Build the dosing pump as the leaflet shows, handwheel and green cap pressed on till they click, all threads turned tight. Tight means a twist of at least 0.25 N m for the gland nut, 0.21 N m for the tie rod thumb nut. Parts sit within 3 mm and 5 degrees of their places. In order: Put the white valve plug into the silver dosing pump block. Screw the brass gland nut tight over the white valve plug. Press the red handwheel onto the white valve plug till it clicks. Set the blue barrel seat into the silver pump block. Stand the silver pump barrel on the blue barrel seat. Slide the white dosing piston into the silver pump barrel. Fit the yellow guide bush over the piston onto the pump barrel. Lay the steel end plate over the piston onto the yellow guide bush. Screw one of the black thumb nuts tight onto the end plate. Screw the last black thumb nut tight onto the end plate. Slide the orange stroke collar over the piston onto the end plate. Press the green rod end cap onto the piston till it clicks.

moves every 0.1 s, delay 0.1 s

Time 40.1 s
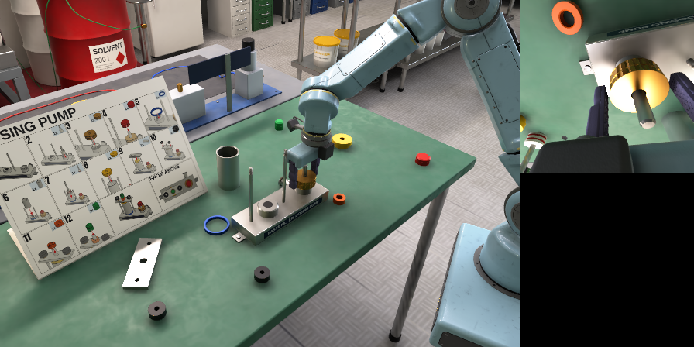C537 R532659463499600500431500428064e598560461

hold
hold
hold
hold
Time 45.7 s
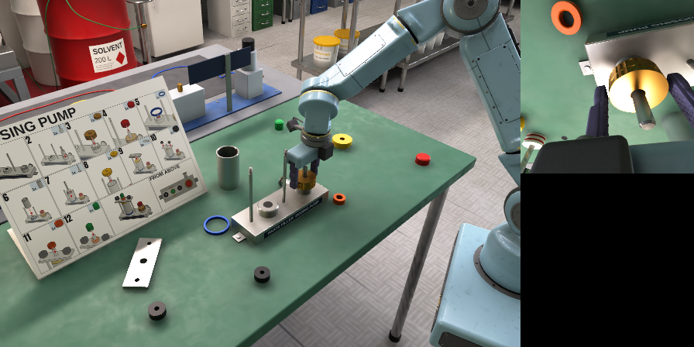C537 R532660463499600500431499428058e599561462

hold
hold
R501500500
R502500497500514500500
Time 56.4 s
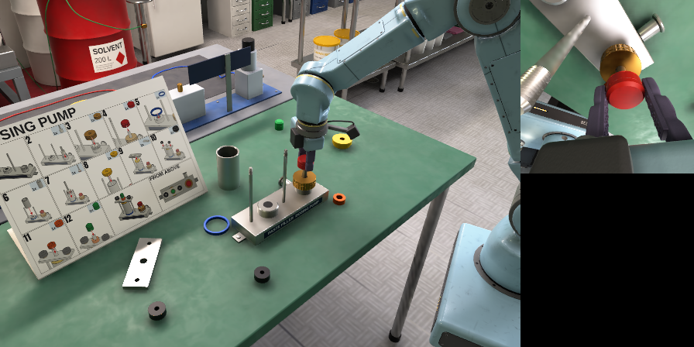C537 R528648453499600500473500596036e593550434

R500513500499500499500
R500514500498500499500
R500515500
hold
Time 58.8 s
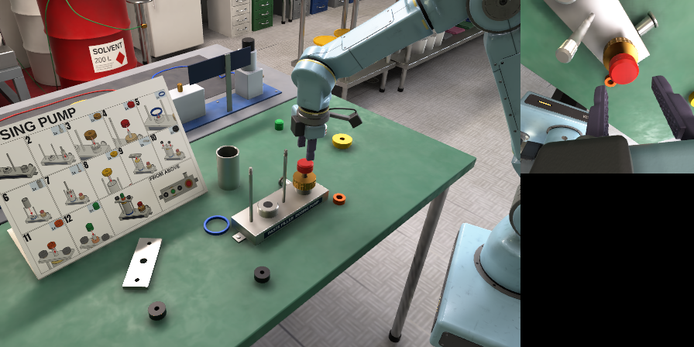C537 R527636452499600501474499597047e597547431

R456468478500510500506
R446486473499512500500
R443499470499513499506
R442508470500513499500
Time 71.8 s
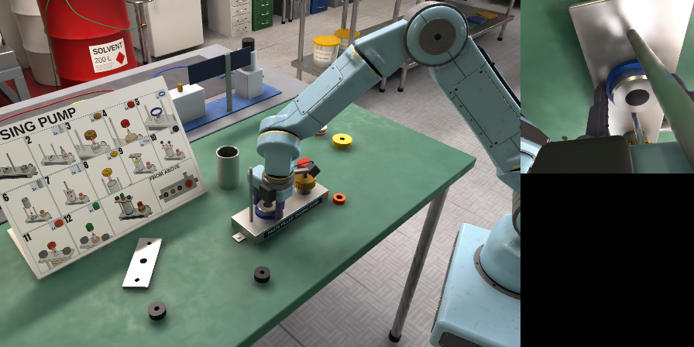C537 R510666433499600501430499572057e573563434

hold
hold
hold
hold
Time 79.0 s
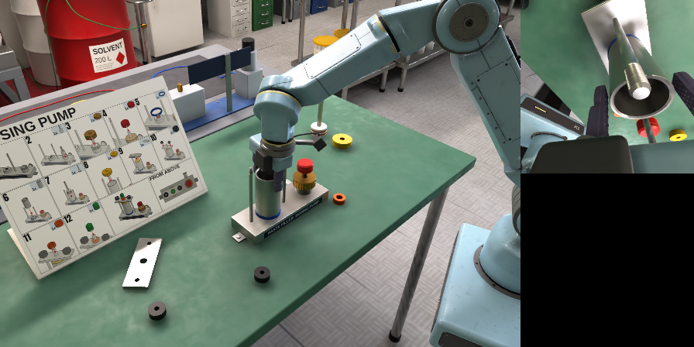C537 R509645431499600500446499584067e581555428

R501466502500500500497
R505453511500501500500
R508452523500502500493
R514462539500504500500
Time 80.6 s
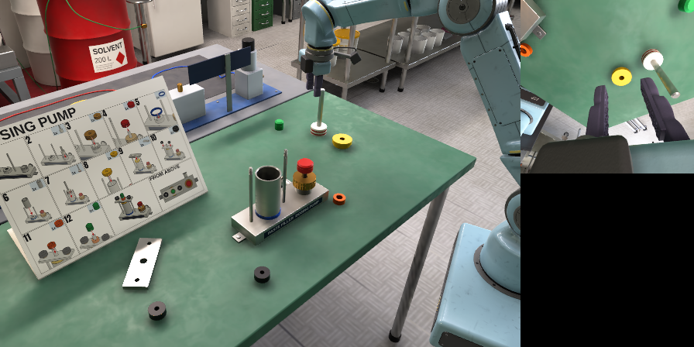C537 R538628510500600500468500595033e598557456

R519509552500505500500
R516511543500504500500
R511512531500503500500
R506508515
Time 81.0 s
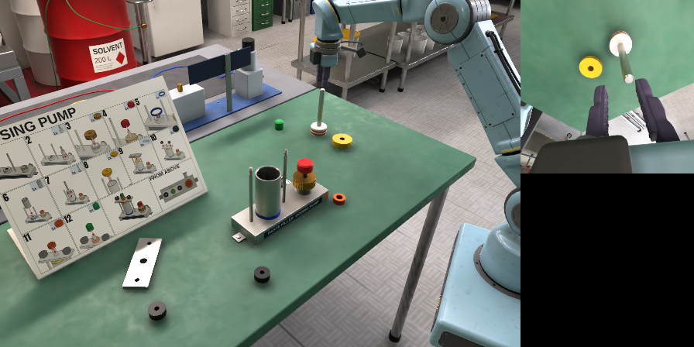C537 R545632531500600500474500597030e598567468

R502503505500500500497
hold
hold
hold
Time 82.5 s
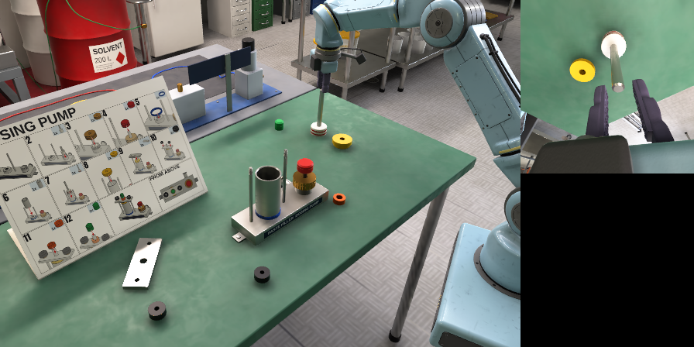C537 R546639533500600501475499597027e597570472

R500523500
R500522500500500500493
R500514502
R499504503
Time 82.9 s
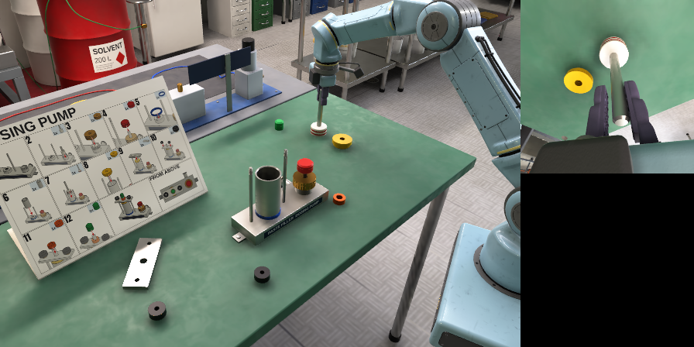C537 R546648534500600501475499597019e596572473

hold
hold
R500500500500500500481
hold
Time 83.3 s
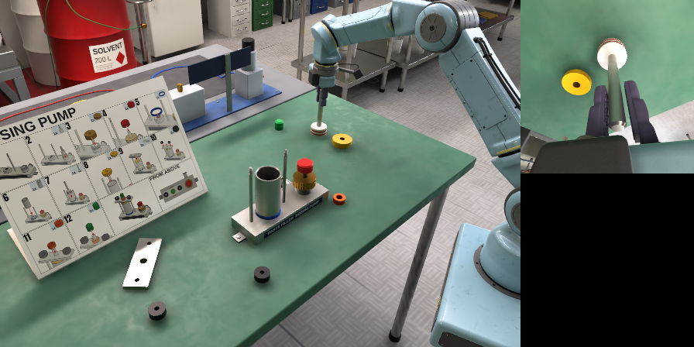C537 R546649534500600501475499597017e596573474

hold
hold
hold
hold
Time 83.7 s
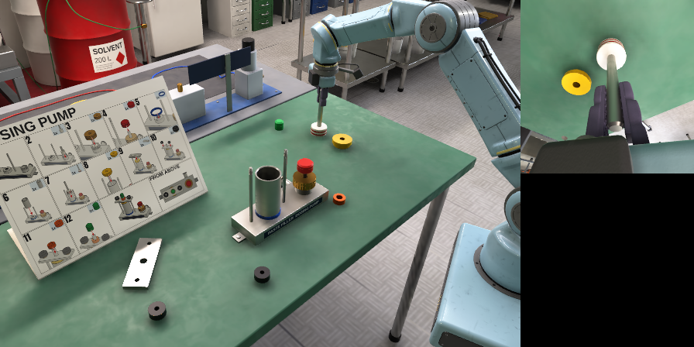C537 R546649534500600501475499597013e596573474

hold
hold
R498487495
R496474488
R489466474
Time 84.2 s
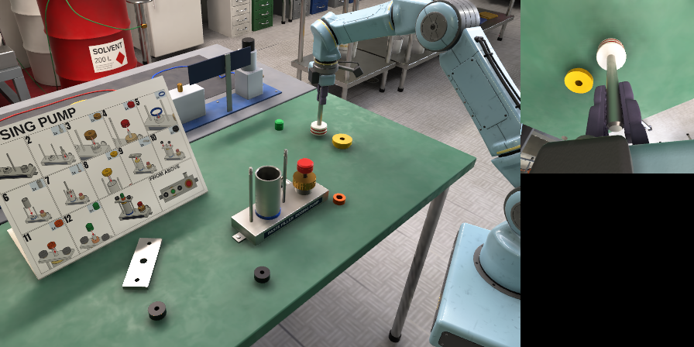C537 R545645533500600501475499597013e596572473

R483466461
R480468453
R480471450500499500500
R479473449
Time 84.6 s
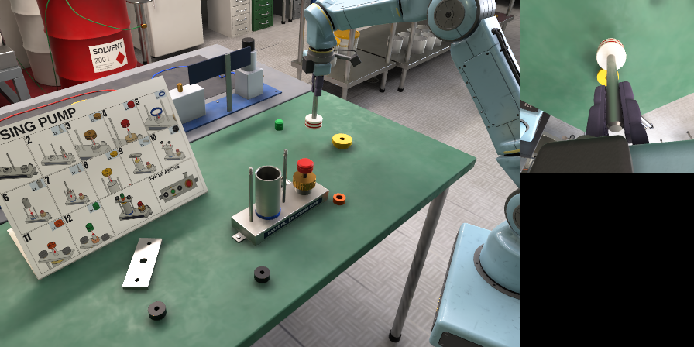C537 R538631515500600501475499597013e596562462

R479474450
R479474449
R479475449
R478475450
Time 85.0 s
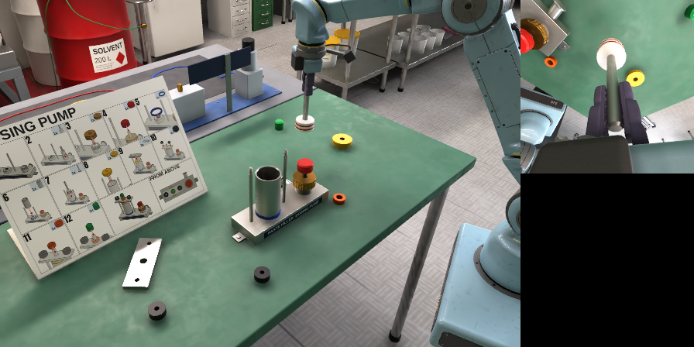C537 R529620493500600501475499597013e596554449

R479475451
R479474450499499500500
R479474450
R478475450
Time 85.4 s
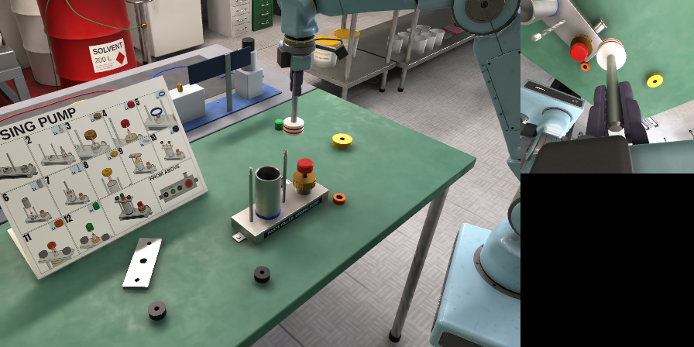C537 R520609471500600500474500597013e594550438

R478476449
R479480450
R480489452
R482506458
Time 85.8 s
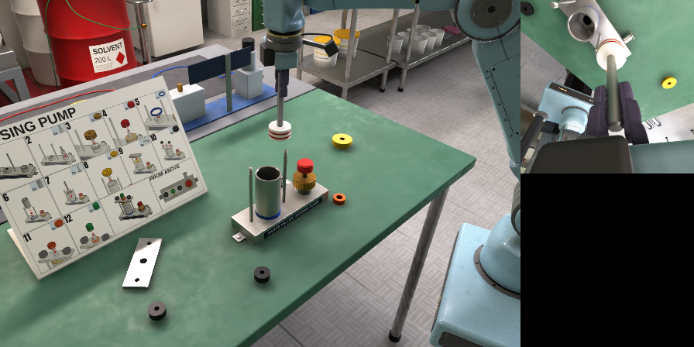C537 R510599448500600500474500597013e591550429

R486522467
R492530481
R497528492
R500517498
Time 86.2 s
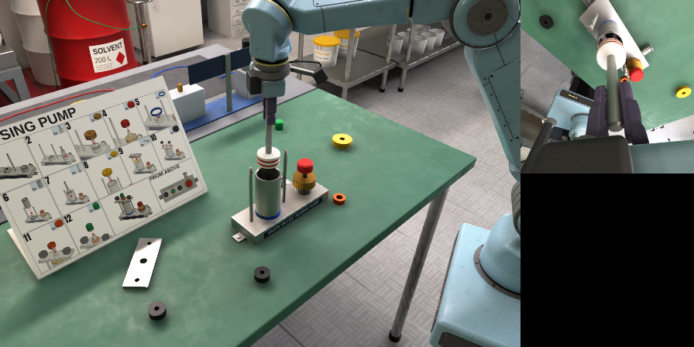C537 R505609436500600500474500596013e586551425

R500506500
hold
hold
hold
R501503500
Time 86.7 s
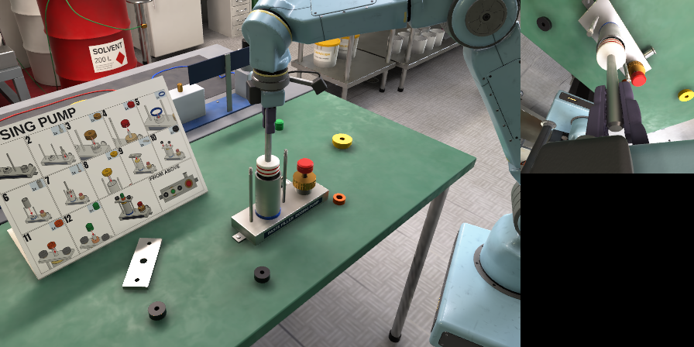C537 R505612436500600500474500596013e586551425

R501507500
R501508501
R500507501
R500503500
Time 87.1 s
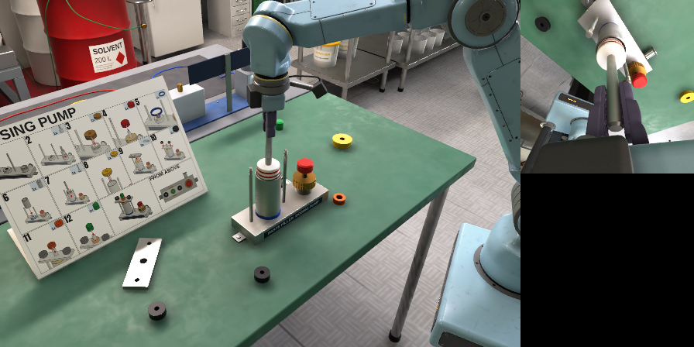C537 R505615436500600500474500597013e586551426

hold
hold
hold
R500512500
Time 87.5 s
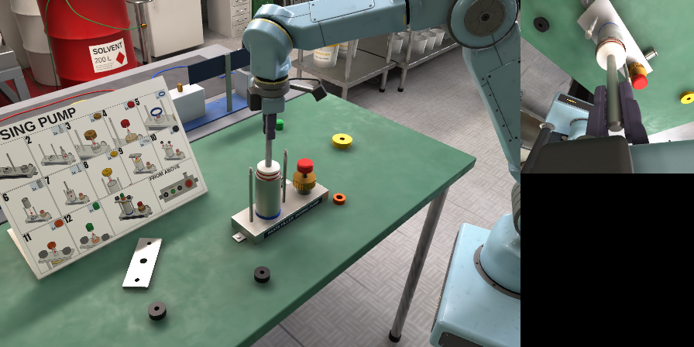C537 R505616436499600500474500596013e586552426

R500525500e497504506
R500530500
R500529500
R500528500
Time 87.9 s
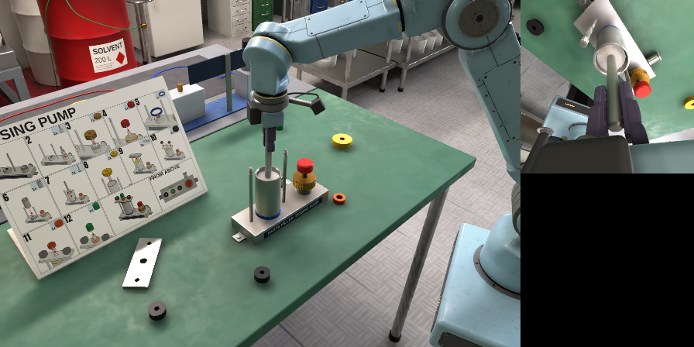C537 R505625436500600500474500596013e584553427

R500527500
R501520500
R501513500
R500506500
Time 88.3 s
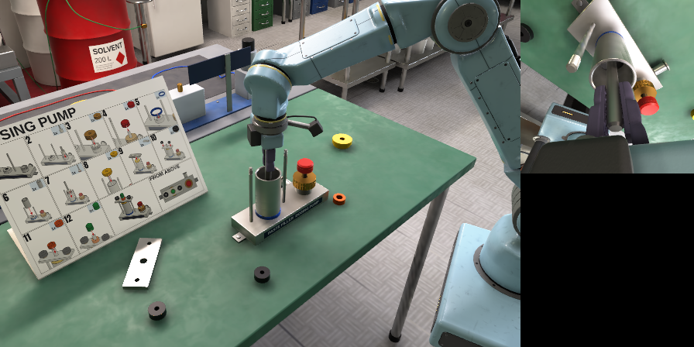C537 R505636436499600500474500596013e581555429

hold
hold
hold
R500503501
R500501501500499500510
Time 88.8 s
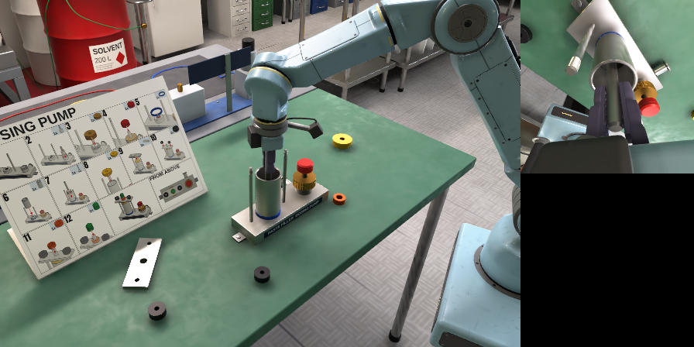C537 R505636436499600500474500597013e581555429

R500500501500499500507
R500500500500500500500
hold
R500500500500500500503
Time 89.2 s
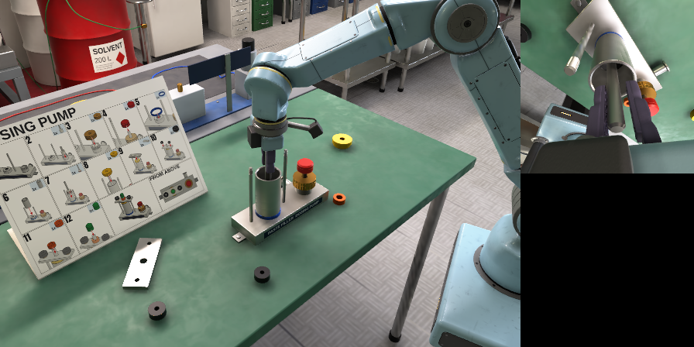C537 R505636436499600500473500596020e581555429

R501500498
R501500497
hold
R500500499
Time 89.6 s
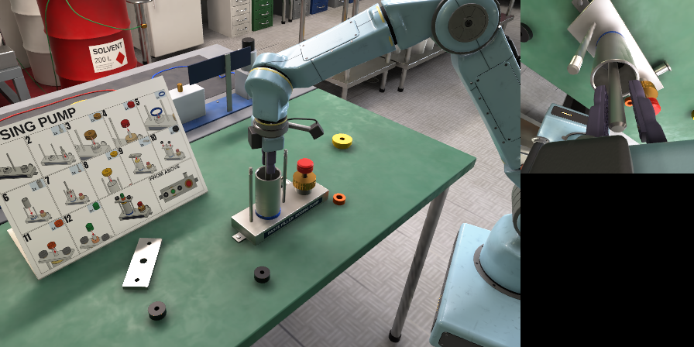C537 R506636435499600500473500596023e581555428

hold
hold
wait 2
R500482500
R500462501
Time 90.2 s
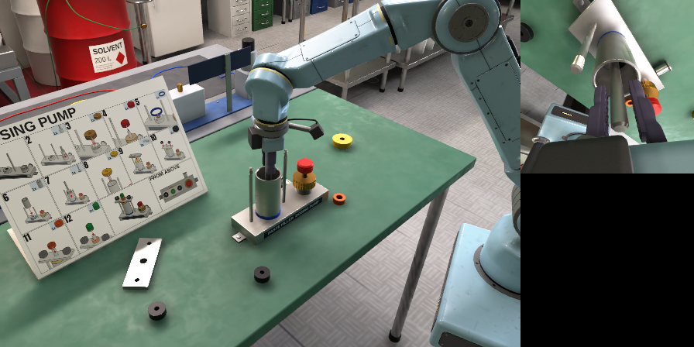C537 R506636435500600500473500596023e582555428

R504448505
R509447512500500500508
R521467528500501500500
R532494543500501499513
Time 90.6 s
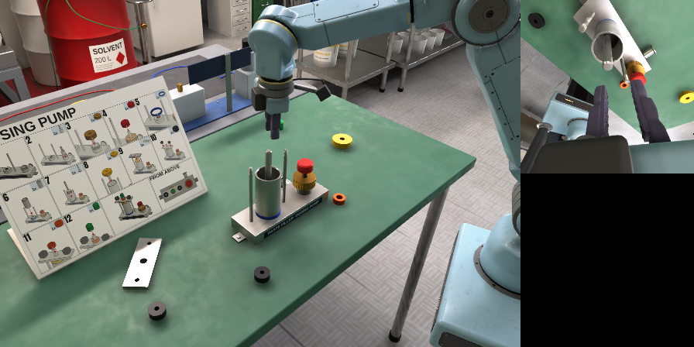C537 R509614439499600500473499596029e588551427

R535517548
R534529547500500500507
R534534546500501500500
R534534546500501500506
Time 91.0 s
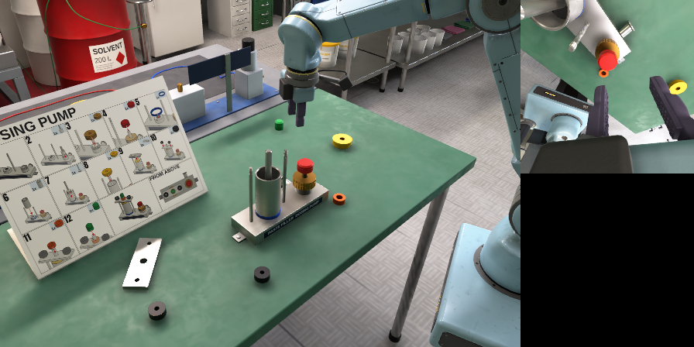C537 R523622460500600500474500597045e596548432

R534534545
R534534545500501500507
R533534546
R533534545500500500507
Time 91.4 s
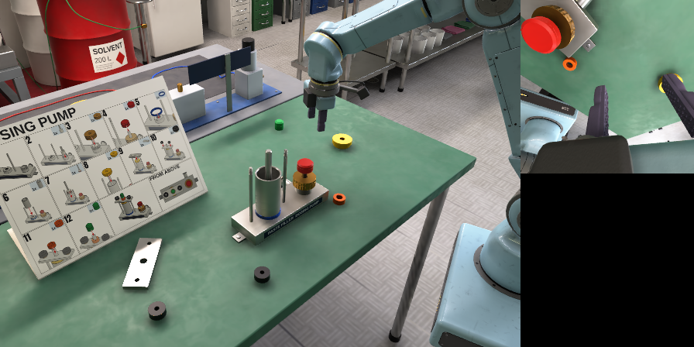C537 R538637480500600500476500597057e600549441

R534534545
R533533544500501500505
R530532542
R528532539500501500503
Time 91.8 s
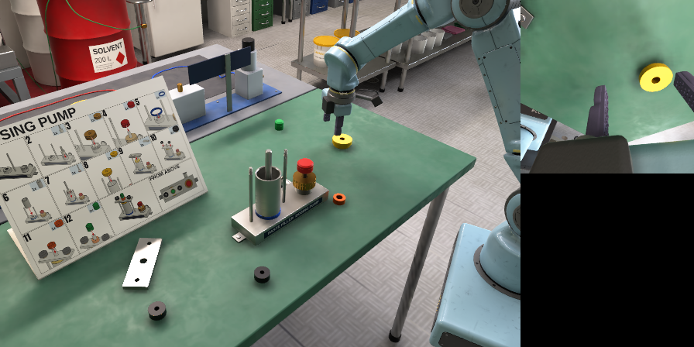C537 R553652500500600500476500597068e602554453

R523529531
R517525522
R509515511
hold
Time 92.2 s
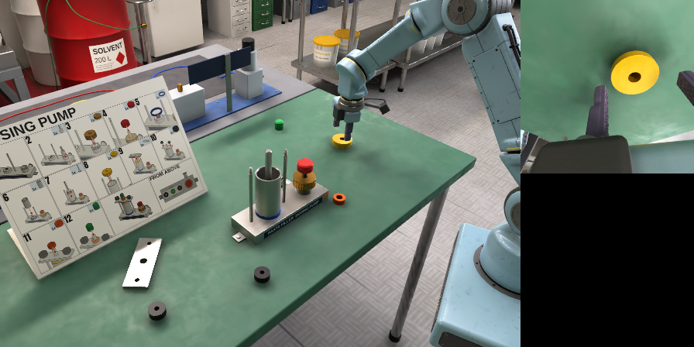C537 R562664512500600499477501597072e603561465

hold
hold
hold
R500506500501500500500
R501512499501500500497
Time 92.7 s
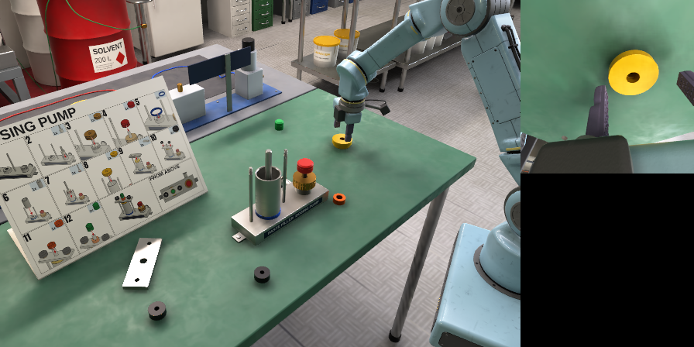C537 R562665512500600500477500597072e603561465

R501515499
R500513500500500500488
R499508502
R499503503
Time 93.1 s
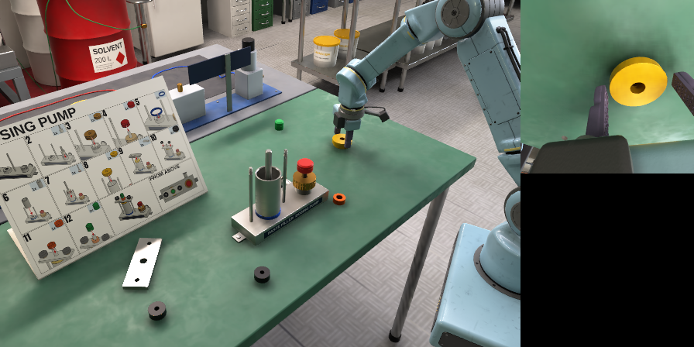C537 R562670512500600500477500597062e602563467

R500501502
hold
R500500500500500500484
hold
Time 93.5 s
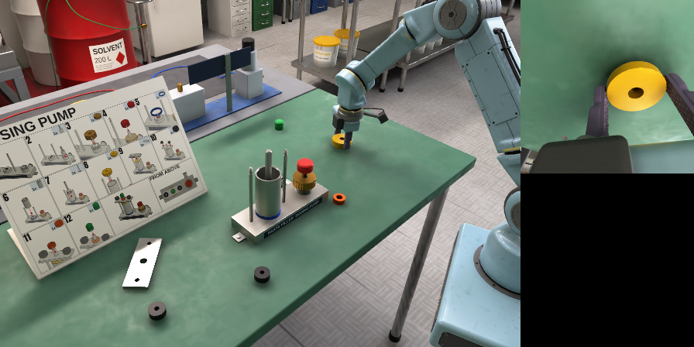C537 R562671513500600500477500597058e601564468

hold
hold
hold
hold
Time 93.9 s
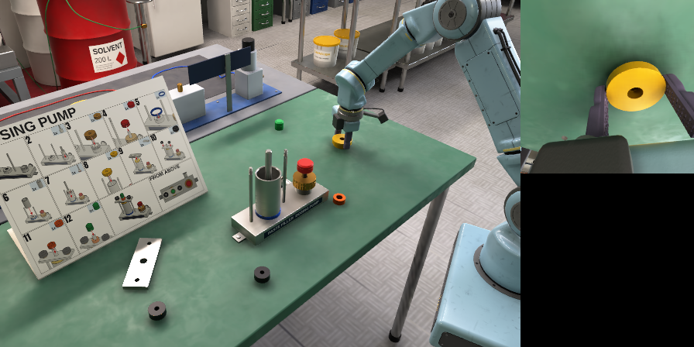C537 R562671513500600500477500597056e601564468

R497485495
R491470487
R482463473
R473463461
